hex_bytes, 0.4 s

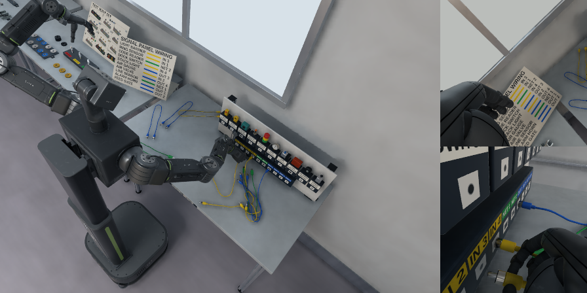R 307 1341 954, 35 83 44, 72 6 -69, 4, tips 14 26 90, 18 46 94, 6 38 52, -8 36 47, -18 35 42. L -522 803 1168, 0 100 0, -66 0 -75, 81, tips 13 10 103, 18 -89 104, 3 -90 105, -11 -90 102, -24 -88 86. Base. Camera 1390, 10 79 60, 99 -13 0

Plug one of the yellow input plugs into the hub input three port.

81B85982C7F67FD7D7FFF80F80A805800800800800800800800800800800800800800800800800800800000800800800800800800800800800800800800800800800800800800
